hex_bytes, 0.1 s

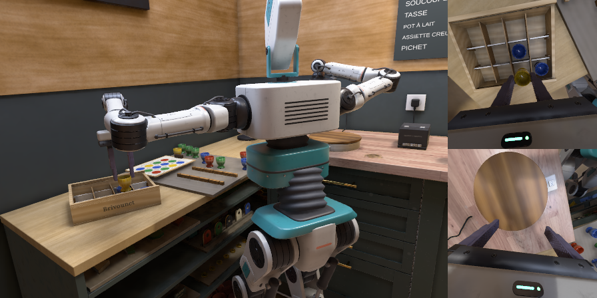R 449 244 1442, 0 100 0, -92 0 -39, 128. L -373 332 990, 0 100 0, 88 0 48, 46. Base. Camera 457, -1 25 97, 100 5 0

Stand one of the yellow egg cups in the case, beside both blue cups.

8008008008008008000008008058B6800800800B7D800800800
